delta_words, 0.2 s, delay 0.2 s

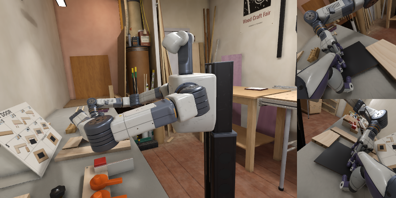R -353 379 966, 23 97 -6, 17 -10 -98, 17, tips 17 23 108, 17 67 107, 6 43 74, -10 40 66, -21 39 59. L -334 378 853, 18 97 15, 22 11 -97, 18, tips 17 -22 109, 17 -67 108, 6 -43 74, -10 -41 66, -21 -39 60. Base. Camera 386, -1 18 98, 100 8 0

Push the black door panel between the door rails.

R right 1 down 1 near 6 tipaway 0 close 9t500509496i500500500m500500500r500500500l500500501 L right 5 up 2 near 16 tipaway 0 close 6t500493497i500497500m500500501r500500500l500500500 B500500500
